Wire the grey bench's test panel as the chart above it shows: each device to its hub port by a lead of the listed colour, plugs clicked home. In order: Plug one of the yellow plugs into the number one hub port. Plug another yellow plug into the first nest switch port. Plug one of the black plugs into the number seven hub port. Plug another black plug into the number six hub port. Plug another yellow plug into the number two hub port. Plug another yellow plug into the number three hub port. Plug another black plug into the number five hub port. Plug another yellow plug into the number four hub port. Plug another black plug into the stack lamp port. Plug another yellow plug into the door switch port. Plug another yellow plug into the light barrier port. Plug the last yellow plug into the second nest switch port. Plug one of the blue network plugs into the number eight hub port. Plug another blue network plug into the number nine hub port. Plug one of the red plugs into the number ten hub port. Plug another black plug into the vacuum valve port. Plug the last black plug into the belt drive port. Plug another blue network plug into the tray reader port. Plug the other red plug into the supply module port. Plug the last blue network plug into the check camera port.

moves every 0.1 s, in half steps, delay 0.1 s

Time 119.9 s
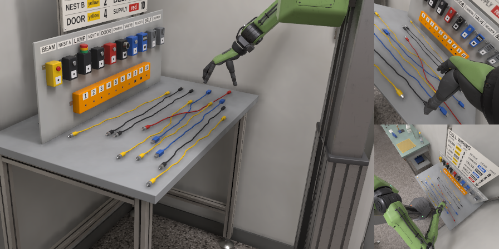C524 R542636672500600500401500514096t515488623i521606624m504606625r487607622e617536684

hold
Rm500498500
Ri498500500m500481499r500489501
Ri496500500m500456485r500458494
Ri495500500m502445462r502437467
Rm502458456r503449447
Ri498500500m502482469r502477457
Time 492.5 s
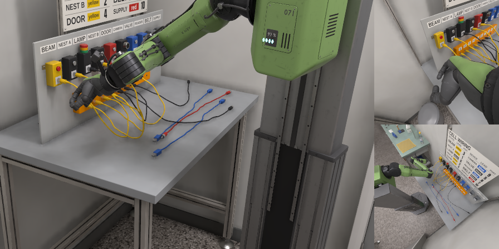C524 R425618538434571474472509596011t517529606i518565608m506543574r490540566e483587597

B501500495
B499500487
B500500478
B500500468
B500500460
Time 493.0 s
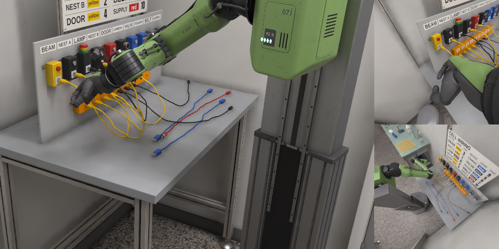C524 R426618549433571479479509597011t517529606i518565608m506543574r490540566e487587601

R501500503 B500500451
B500500445
B500500437
B500500432
R500500500 B500500426
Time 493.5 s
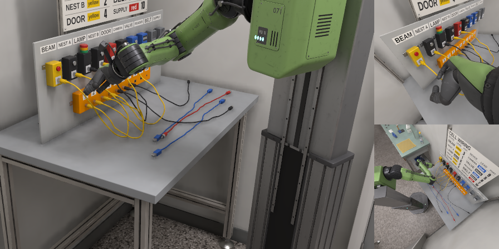C524 R433618582429571494500509600011t517529606i518565608m506543574r490540566e502587619

B500500422
B500500418
B500500415
B500500413
B500500413
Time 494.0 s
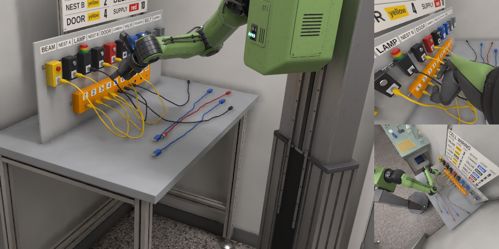C524 R450618619430570513527509596011t517529606i518565608m506543574r490540566e530587637

B500500414
B500500415
B500500416
B500500420
B500500424
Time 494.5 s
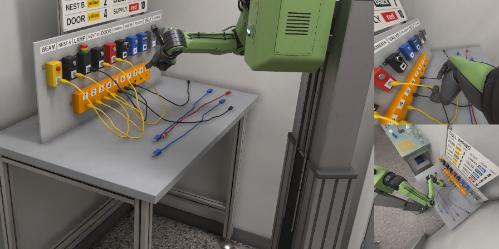C524 R481618653437570533554509584011t517529606i518565608m506543574r490540566e563587646

B500500429
B500500435
B500500442
B500500449
B500500457
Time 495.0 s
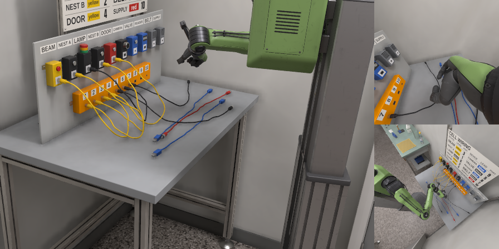C524 R510618671446570546571509569011t517529606i518565608m506543574r490540566e588587646

R498498499 B500500464
B500500474
B500500483
R498500499 B500500492
hold
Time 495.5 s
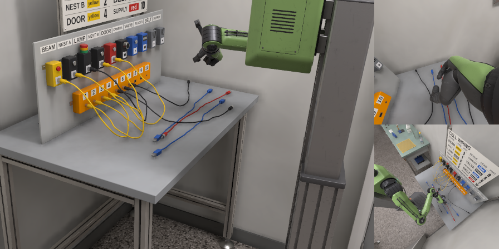C524 R522617676450570550577509563011t517529606i518565608m506543574r490540566e597587645

hold
hold
R500508500e500508500
R500522500e500524500
R500538500e500538500
R498544499e500544500
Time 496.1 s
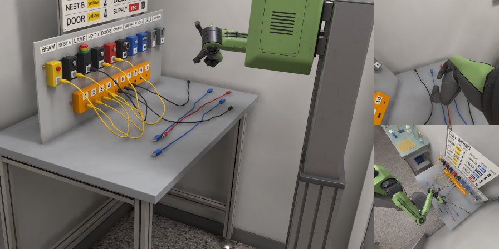C524 R522621676450570551577509563011t517529606i518565608m506543574r490540566e597591645

R498538499e500540500
R499522497e500526500
hold
hold
R502500501
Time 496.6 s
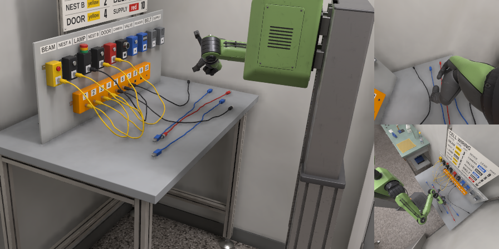C524 R521627676450570550577509563011t517529606i518565608m506543574r490540566e597597645

hold
hold
R500504504500504500500
R502510511497510501500
R505520521496518500500
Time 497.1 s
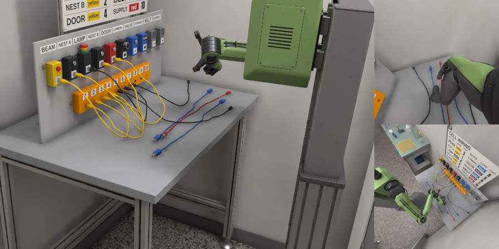C524 R522628677451571551578510561011t517529606i518565608m506543574r490540566e596598645

R505530532496524500500
R507538543494532500500
R511546551492540499500
R513552558490548498500
R514554561489550496500
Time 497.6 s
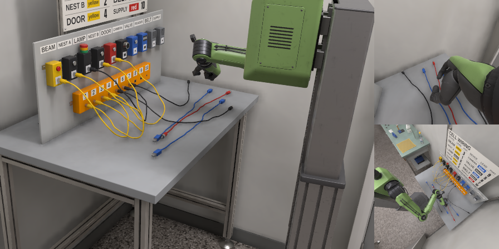C524 R525639689469574559594513533011t517529606i518565608m506543574r490540566e587606641

R515554557487550495500
R517550551487548495500
R518544545487546495500
R520540537488544493500
R523534530486542493500
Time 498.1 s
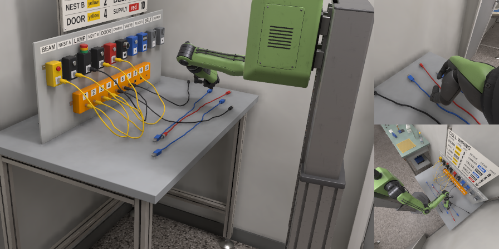C524 R530652702498582557599509490011t517529606i518565608m506543574r490540566e568608640

R525530520484542492500
R526526510482540491500
R530524500483538489500
R533522491481534489500
R533520480481530489500
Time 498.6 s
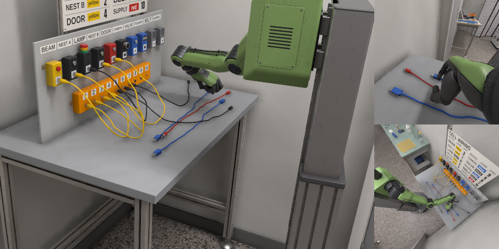C524 R538658704521588542591498458011t517529606i518565608m506543574r490540566e551602643

R531518475483526489500
R527518472485520490500
R523514472486514491500
R519510477489510494500
R512506485493506495500
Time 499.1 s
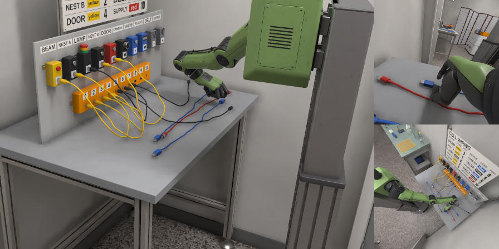C524 R545663696535591523581483443011t517529606i518565608m506543574r490540566e544598643

hold
hold
hold
R501502503502498501500
R502504507504494501500
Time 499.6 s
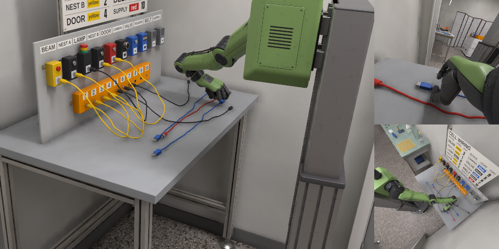C524 R546664695536591521580482443011t517529606i518565608m506543574r490540566e544598643

R503504510506492500500
R505506508508490501500
R506508507508488501500
R508510507508486501500
R508516512508490503500
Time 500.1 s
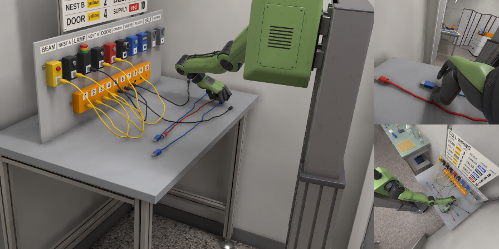C524 R547666698534589530585485449011t517529606i518565608m506543574r490540566e550603642

R508522514507494505500
R505524510504496506500
R502522505
R501512503501498503500
Rt500503501i500496500
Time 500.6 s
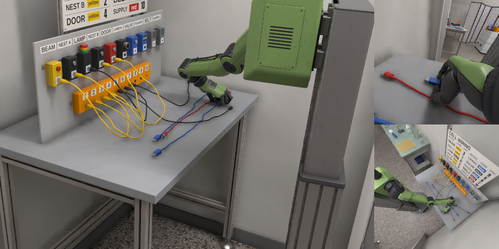C524 R548669700529589535587491452009t517530605i518565608m506543574r490540566e550603641

Rt500504501i500495500
R504508500
Ri500495500
Rt501501499i501496498
R510508497t501509496i502489494m500500497r500501498
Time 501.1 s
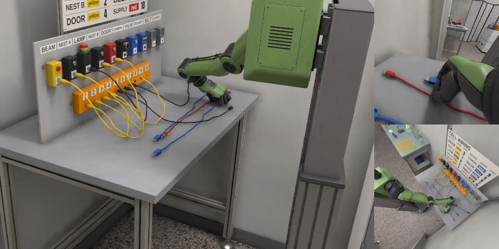C524 R547670700528589536588492452004t518533606i518561608m507543574r490540566e550603641

Rt502517492i504483490r500500497
Rt502518491i504482490m500500497
Rm500500497r500500497
Rt502519490i504482489m500500497r500500497
Rm500500497
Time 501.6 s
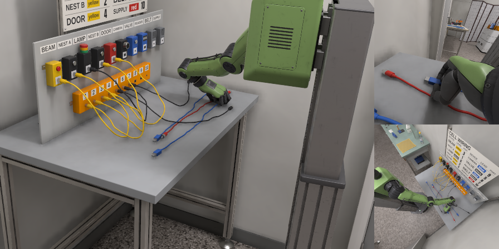C524 R547670700528589536587491452004t518533606i518560608m507543569r490540561e550603641

Rm500500497r500500497
hold
R510506497m500500497r500501497
R510496497497502497500
R509482499496502494500
R505466504498498495500m500501498r500501499
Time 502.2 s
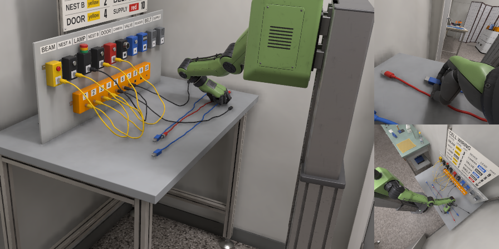C524 R548668701530589534587488452004t518533606i518560608m507543565r490541557e551603642

R500456511501492496500t502518490i504483490
R493456519506482500500t501513493i503487493m500501498r500501499
R488462526511472504500t500509496i502491495m500501498r500501499
R486468527515462506500m500501499
R485472524517454506500
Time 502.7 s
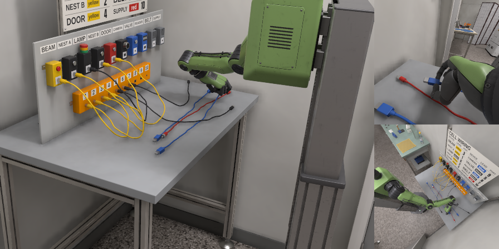C524 R546658706522587545595493469004t518533606i519560608m507545562r490543556e562605643

R484474515515452506500t501510495i501490494
R485474507514450503500t501509496i501491495
R487478501510454502500
R489482500508458501500
R491484501507466498500
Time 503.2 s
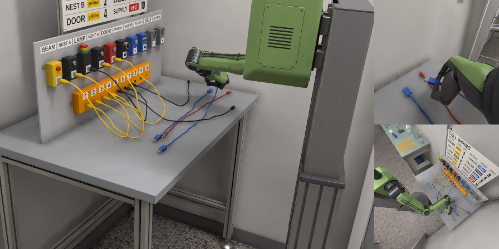C524 R542652709497581558600496509005t518533607i518560608m507545562r490543556e580605643

R494488500505472498500
R494490498503480499500
R496494499503486499500
R498496499
R500498500500496500500
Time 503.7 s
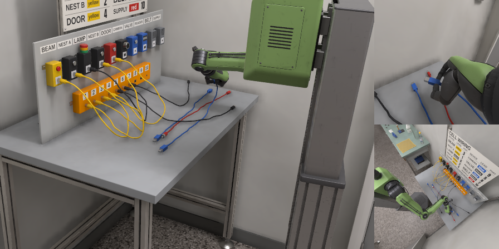C524 R540650709489579560597495526005t518533607i518560608m507545562r490543556e586603644

hold
R500500500500500500500
hold
R500490500e498490499
R500474500e500474500
R500460500e500460500
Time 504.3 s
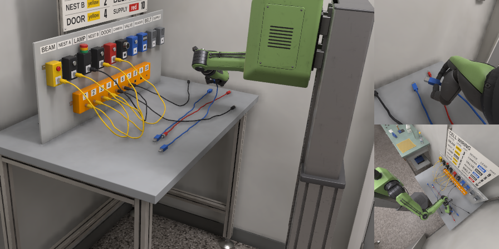C524 R540648709488579560596495526005t518533607i518560608m507545562r490543556e586600644

R501462498e500462500
R501474498e500474500
hold
hold
hold
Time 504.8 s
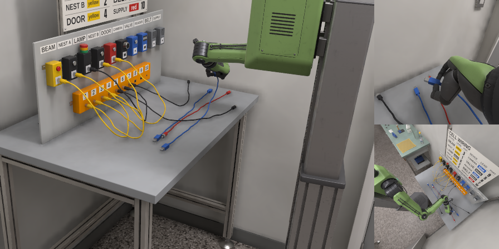C524 R540642709488579560596495526005t518533607i518560608m507545562r490543556e587595644

hold
hold
R498498499 B500500503
B500500514
B500500532
R496500499 B500500550
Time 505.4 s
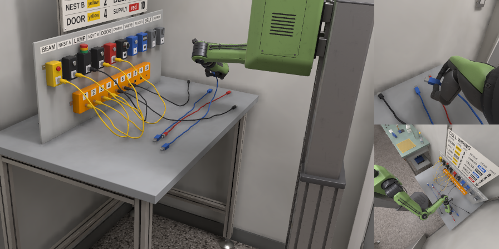C524 R536642708487580559596495528005t518533607i518560608m507545562r490543556e582595644

B500500562
R495498496500500500500 B500500569
B500500570
B500500566
B500500555
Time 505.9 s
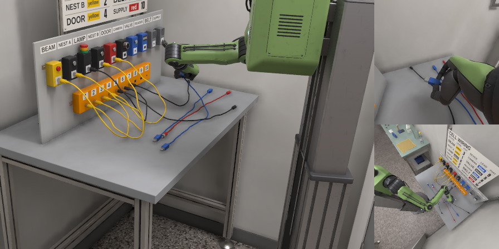C524 R494642692473580554586495551005t518533607i518560608m507545562r490543556e556595642

R502500501 B500500541
B500500523
hold
R503500503
Rt502510495
